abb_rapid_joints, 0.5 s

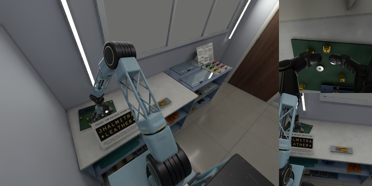R joints 3 49 19 105 -33 32 -46, 694 118 856, 0 -4 -100, 9 100 -4, 15, tips 0 -20 158, 30 122 160, 0 18 161, -30 122 159. Torso joints 575. Base. Camera 11 161 1731, 62 -37 -69, -52 -86 0
MoveAbsJ [3.3,49.2,19.4,105.3,-33.1,32.0,-46.1], vmax, fine, tool0;
g_MoveTo 14.8;
Set_thumb [0.0,-20.3,158.2];
Set_index [30.3,121.7,159.6];
Set_middle [0.0,17.9,160.5];
Set_ring [-30.3,122.1,159.3];
Set_torso [575.0];
Set_base [0.0,0.0,0.0];

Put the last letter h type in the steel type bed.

MoveAbsJ [3.2,49.7,19.4,105.5,-33.5,31.2,-46.3], vmax, fine, tool0;
Set_thumb [0.0,-19.8,158.3];
Set_index [30.3,125.1,156.3];
Set_middle [0.0,18.0,160.4];
Set_ring [-30.3,125.4,156.1];
Set_base [0.2,0.0,0.0];
